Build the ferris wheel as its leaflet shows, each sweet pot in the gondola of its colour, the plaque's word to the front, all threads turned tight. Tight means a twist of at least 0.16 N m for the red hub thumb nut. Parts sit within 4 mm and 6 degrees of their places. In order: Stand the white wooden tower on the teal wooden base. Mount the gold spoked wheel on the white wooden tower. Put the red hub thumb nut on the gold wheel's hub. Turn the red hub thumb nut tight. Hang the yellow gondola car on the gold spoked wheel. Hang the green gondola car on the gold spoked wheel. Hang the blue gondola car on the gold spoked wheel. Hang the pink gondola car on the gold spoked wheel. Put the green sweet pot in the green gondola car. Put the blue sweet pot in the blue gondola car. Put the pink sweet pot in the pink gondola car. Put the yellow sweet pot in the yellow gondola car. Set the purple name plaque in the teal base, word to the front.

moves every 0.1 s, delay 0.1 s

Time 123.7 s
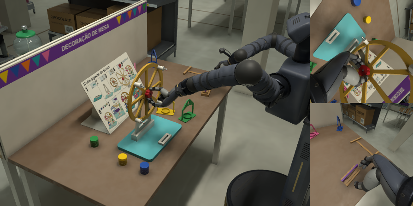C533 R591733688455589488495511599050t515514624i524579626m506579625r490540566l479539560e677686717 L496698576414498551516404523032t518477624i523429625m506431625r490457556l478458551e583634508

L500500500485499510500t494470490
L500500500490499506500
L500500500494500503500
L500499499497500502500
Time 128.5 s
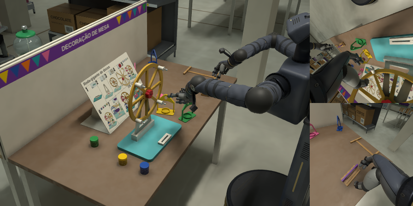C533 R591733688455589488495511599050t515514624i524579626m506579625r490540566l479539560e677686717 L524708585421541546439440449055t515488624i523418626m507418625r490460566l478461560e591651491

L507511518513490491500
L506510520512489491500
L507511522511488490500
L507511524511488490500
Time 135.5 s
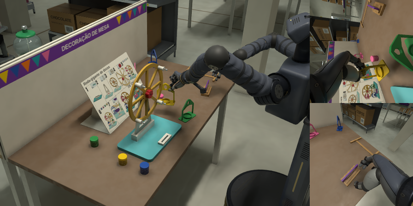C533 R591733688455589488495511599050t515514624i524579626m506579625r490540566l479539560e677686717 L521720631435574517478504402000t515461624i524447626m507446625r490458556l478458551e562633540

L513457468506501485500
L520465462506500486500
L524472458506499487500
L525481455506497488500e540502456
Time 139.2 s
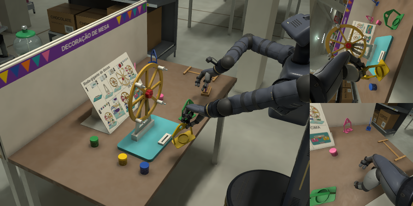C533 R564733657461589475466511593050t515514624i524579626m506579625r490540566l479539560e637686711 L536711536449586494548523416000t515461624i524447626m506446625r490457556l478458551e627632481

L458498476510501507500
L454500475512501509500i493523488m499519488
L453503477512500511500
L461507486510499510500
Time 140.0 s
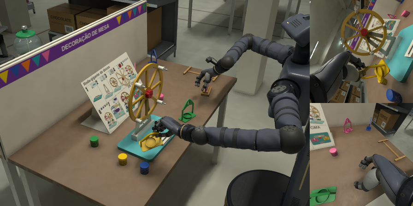C533 R564733657461589475466511593050t515514624i524579626m506579625r490540566l479539560e637686711 L503715523430569517538556426000t515461624i525447626m506446625r490457556l478458551e615673465

L499506518499496504500
L503505520499496503500
L504505520499496502500
L505505523498496502500e496525503
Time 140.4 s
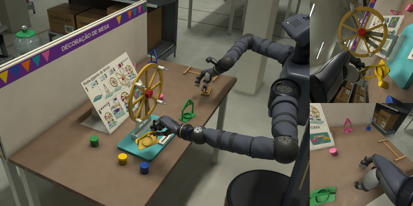C533 R564733657461589475466511593050t515514624i524579626m506579625r490540566l479539560e637686711 L502717529426566513538558428000t515461624i525447626m506446625r490457556l478458551e613684465

L513503535495494500500e492522504
L522497547493491499500
L527490551491490498500
L528484550490490497500
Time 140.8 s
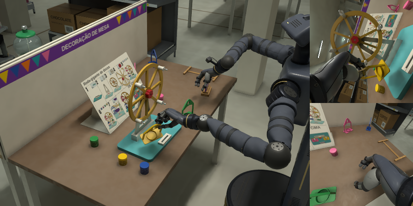C533 R564733657461589475466511593050t515514624i524579626m506579625r490540566l479539560e637686711 L508718546425566499546552428000t515461624i525447626m506446625r490457556l478458551e608692467

L528480547490489495500
L527477544490489494500
L525472542489489493500e443451547
L523467541489488493500e447443557
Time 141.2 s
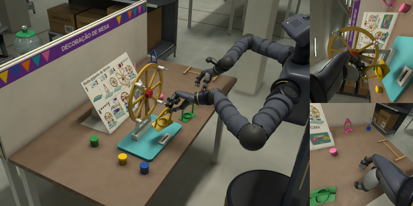C533 R564733657461589475466511593050t515514624i524579626m506579625r490540566l479539560e637686711 L520709566432570478560537430000t516461624i525447626m506446625r490457556l478458551e588681477

L520462539489488493500
L517459538489488492500i493524488
L512456536489488491500
L506455534490488491500e491454562
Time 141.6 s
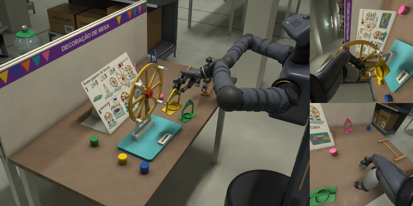C533 R564733657461589475466511593050t515514624i524579626m506579625r490540566l479539560e637686711 L529693581445571456575519437000t516461624i524447626m506446625r490457556l478458551e569657503

L498461530491490493500e498464553
L491469525492492494500
L487480517495494496500
L487490511497496497500
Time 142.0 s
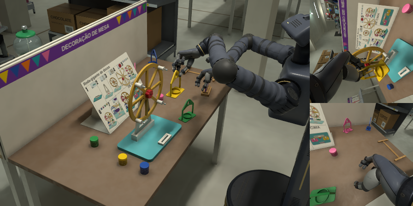C533 R564733657461589475466511593050t515514624i524579626m506579625r490540566l479539560e637687711 L528677593460570440585502447000t516461624i523447626m505446625r490457556l478458551e567642526

L490497506
L494499504
L497499502
hold
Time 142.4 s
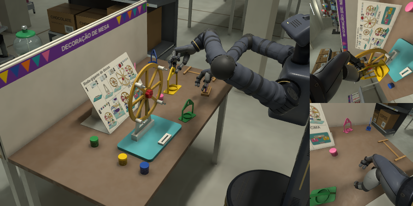C533 R564733657461589475466511593050t515514624i524579626m506579625r490540566l479539560e637686711 L524676595463569438586500449000t516461624i523447626m505446625r490457556l478458551e566640532

hold
Lt507462478i494525486m499518489
hold
L498500501501501501500
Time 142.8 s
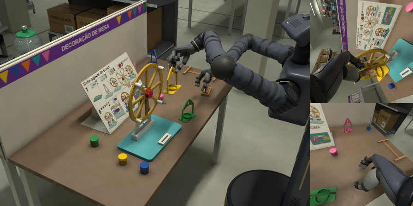C533 R564733657461589475466511593050t515514624i524579626m506579625r490540566l479539560e637686711 L524676595463569438586500449000t515461624i523447626m506446625r490457556l478458551e566641532

L495500503503502502500
L493500504503503502500
L493500504503503502500
L491500505502502502500
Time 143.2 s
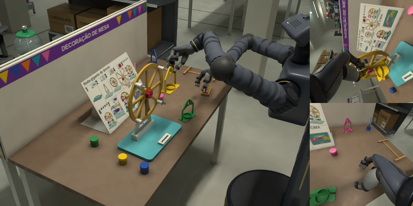C533 R564733657461589475466511593050t515514624i524579626m506579625r490540566l479539560e637686711 L521676597459570442584504446000t515461624i524447626m507446625r490457556l478458551e566641531

L489500506501501501500
L490502507
L491504506
L495505503
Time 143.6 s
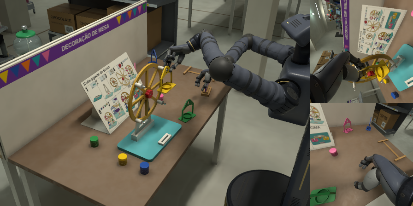C533 R564733657461589475466511593050t515514624i524579626m506579625r490540566l479539560e637686711 L517677599458571443583505445000t515461624i524447626m507446625r490457556l478458551e565643533

L498505501
L500503500
hold
hold
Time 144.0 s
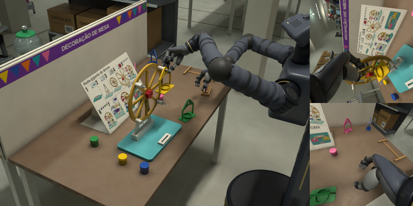C533 R564733657461589475466511593050t515514624i524579626m506579625r490540566l479539560e637686711 L516678600458571443583506445000t515461624i524447626m507446625r490457556l478458551e564644534

Lt503479491i497513494m499509495
Lt501500500i500501500m500501500
Lt500501500i500498500m500499500
Lt500502500i500497500m500497500
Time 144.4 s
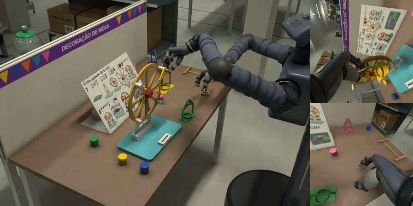C533 R564733657461589475466511593050t515514624i524579626m506579625r490540566l479539560e637686711 L516678600458571443583506445002t515463625i524446626m507446625r490457556l478458551e564644534

Lt500502499i500496499m500496499
Lt500507500i501489500m500492500r500501502l500501501
Lt500508500i499491500m500493500r500500504l501503503
Lt500505500i499494500r500501504l500502504
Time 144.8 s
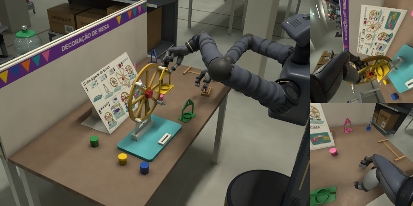C533 R564733657461589475466511593050t515514624i524579626m506579625r490540566l479539560e637686711 L516678600458571443583506445013t515467624i525439626m507439625r490458557l478458551e564644534

Lr500502506l501502506
Lr500502505
Lm499499500r500501504l501500504
Ll500500502
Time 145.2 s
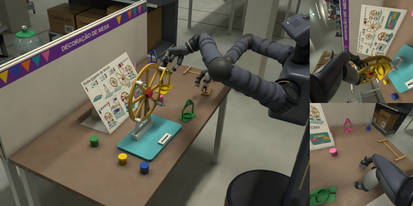C533 R564733657461589475466511593050t515514624i524579626m506579625r490540566l479539560e637686711 L516678600458571443583506445020t515471624i523436625m507436625r490460564l479461558e564644534

Lr500500502l500500502
L501498501
L503494503e503494502
L505488505e504491505
L505486506e504492506
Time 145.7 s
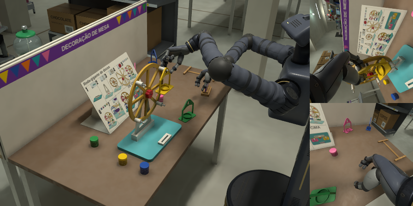C533 R564733657461589475466511593050t515514624i524579626m506579625r490540566l479539560e637686711 L516677601458571443583506445020t515471624i523436625m506435625r490460566l479461560e565643534

L505487506
L503491505
L502494503
L501497501
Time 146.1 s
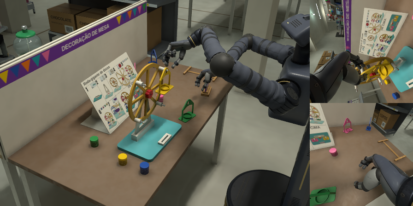C533 R564733657461589475466511593050t515514624i524579626m506579625r490540566l479539560e637686711 L518672603458571443583506445020t515471624i523436625m506435625r490460566l479461560e566640537

L501498500
hold
hold
hold
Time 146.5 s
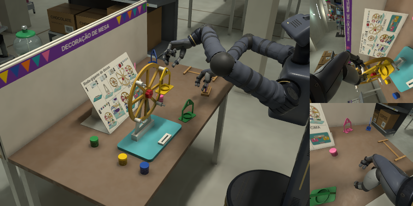C533 R564733657461589475466511593050t515514624i524579626m506579625r490540566l479539560e637686711 L519671603458571443583506445020t515471624i523436625m506435625r490460566l479461560e566639537

hold
R500500497498500501500
R499501491494500501500e499498499
R498502485490501502500e499495500
R497502479486501503500e498497498
R498501472482501503500e499496500
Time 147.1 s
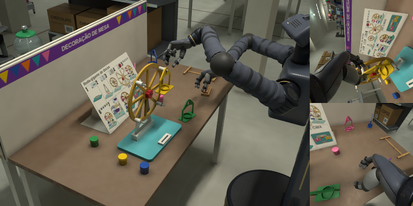C533 R564733654460586470466516593050t515514624i524579626m506579625r490540566l479539560e637686711 L519671603458571443583506445020t515471624i523436625m506435625r490460566l479461560e566640537

R499500467477502503500e498494498 L500500500
R501499463474504502500e498495499
R503497459470505500500e498494498 Le500499501
R505495455466506498500e498493498
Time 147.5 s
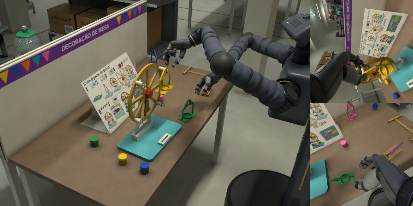C533 R563733639454569445468545583050t515514624i524579626m506579625r490540566l479539560e636684710 L519671603458571443583506445020t515471624i523436625m506435625r490460566l479461560e566639537

R507491454463507495500e499493499
R510487454461508492500e499491499
R512485456459510489500e498491497
R513481458458511485500e499490499
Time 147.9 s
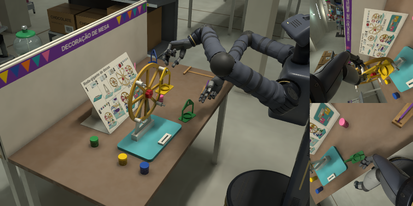C533 R566728618450536421481584551050t515514624i524579626m506579625r490540566l479539560e635681709 L519671603458571443583506445020t515471624i523436625m506435625r490460566l479461560e566640537

R514478461458510482500e498491497
R514475465458510479500e498490497
R513473469459510476500e499490499
R512471474460509475500e498491497
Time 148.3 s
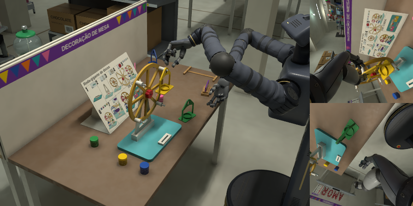C533 R571718601441500419510599492050t515514624i524579626m506579625r490540566l479539560e634677708 L519671603458571443583506445020t515471624i523436625m506435625r490460566l479461560e566639537

R510472479462508474500e499490498
R509472484463507474500e498491497
R507473488466506475500e499492497
R505474491469504477500e498492497
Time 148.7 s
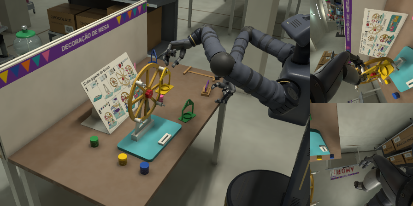C533 R575705592427483434540568439050t515514624i524579626m506579625r490540566l479539560e633673707 L519671603458571443583506445020t515471624i523436625m506435625r490460566l479461560e566640537

R504476494471503479500e498494497
R503479497474502481500e499495498
R501482499478501483500e499496498
R501484500482501487500e499496498
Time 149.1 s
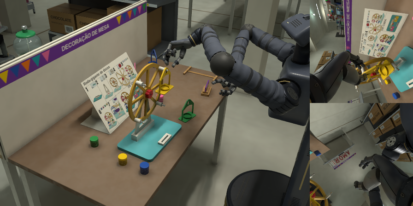C533 R576694590418483446551521417050t515514624i524579626m506579625r490540566l479539560e633670706 L519671603458571443583506445020t515471624i523436625m506435625r490460566l479461560e566639537

R500488501486501490500e499497498
R500492501490500493500e500497500
R500495501494500496500e500499500
R500497501497500498500
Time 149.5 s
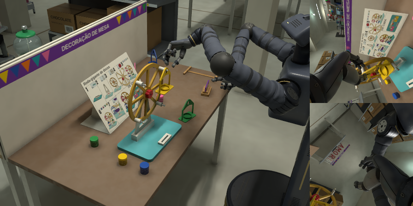C533 R576689591415486450552493415050t515514624i524579626m506579625r490540566l479539560e632668705 L519671603458571443583506445020t515471624i523436625m506435625r490460566l479461560e566639537

hold
R500500500
hold
hold
R500499500499501500500
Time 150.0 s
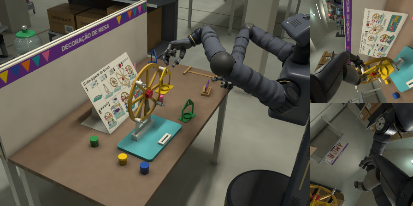C533 R576688591415486450552490415050t515514624i524579626m506579625r490540566l479539560e633668706 L519671603458571443583506445020t515471624i523436625m506435625r490460566l479461560e566639537

R499497500496501497500
R498493500491501493500
R496489502485502489500e498509500
R494486504480503485500e498512501
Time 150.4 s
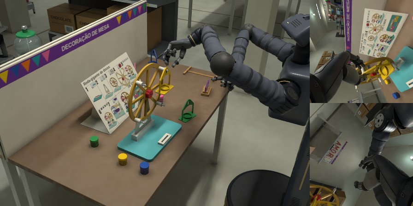C533 R575687591413487452550482415050t515514624i524579626m506579625r490540566l479539560e632670706 L519671603458571443583506445020t515471624i523436625m506435625r490460566l479461560e566639537

R491484506475504481500e497517500
R488484511471505478500e498522501
R485486516467507475500e498525501
R481491522464508472500e498528501
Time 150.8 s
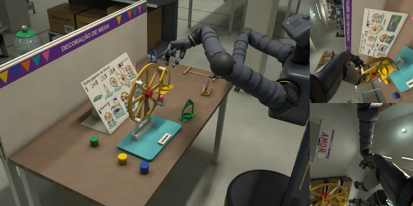C533 R571681594409497460534441427050t515514624i524579626m506579625r490540566l479539560e631677706 L519671603458571443583506445020t515471624i523436625m506435625r490460566l479461560e566640537

R479498527461509470500e499529499
R478506531460511469500e500531499
R479516534460513468500e502535499
R482527535461514467500e503533498
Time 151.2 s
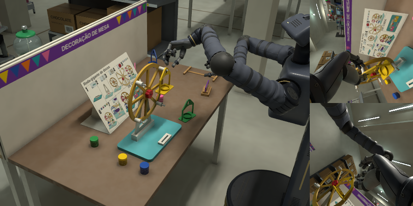C533 R562681606407519468491405471050t515514624i524579626m506579625r490540566l479539560e631689706 L519671603458571443583506445020t515471624i523436625m506435625r490460566l479461560e566639537

R487536535462515466500e505532498
R494543532464515466500e507534497
R500548528467516467500e507531496
R507550523471516468500e506528494
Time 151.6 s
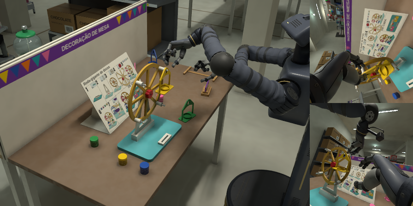C533 R557694619416543468449417523050t515514624i524579626m506579625r490540566l479539560e634703706 L519671603458571443583506445020t515471624i523436625m506435625r490460566l479461560e566639537

R513548518475515470500e507526495
R517545513479513472500e507523495
R519539510483512475500e506519495
R519533507487510479500
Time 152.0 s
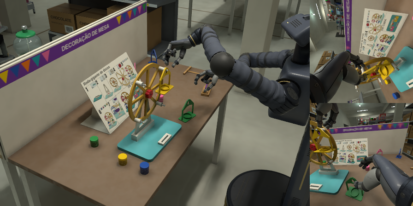C533 R562718629436566461430471566050t515514624i524579626m506579625r490540566l479539560e637715704 L519671603458571443583506445020t515471624i523436625m506435625r490460566l479461560e566639537

R517526504490508483500
R515520502493505487500
R510512501495503491500
R505505501498502495500
